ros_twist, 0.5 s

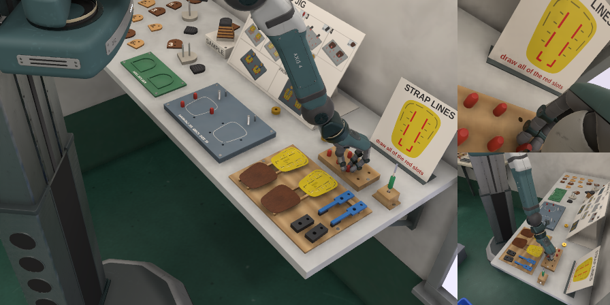R 669 153 856, 0 0 -100, 97 22 0, 5, tips 15 34 124, 24 54 126, 7 55 125. Base. Camera 444 -887 1823, -6 74 -67, 100 10 2

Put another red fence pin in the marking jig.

twist: {linear: {x: -0.004, y: 0.000, z: 0.045}, angular: {x: 0.00, y: 0.00, z: 0.00}}
gripper: {position: 0.000}
thumb: {thumb_x: 0.001, thumb_y: 0.013, thumb_z: -0.005}
index: {index_x: -0.004, index_y: -0.008, index_z: -0.003}
middle: {middle_x: -0.001, middle_y: -0.007, middle_z: -0.002}
cmd_vel: {linear: {x: 0.000, y: 0.000}, angular: {z: 0.000}}
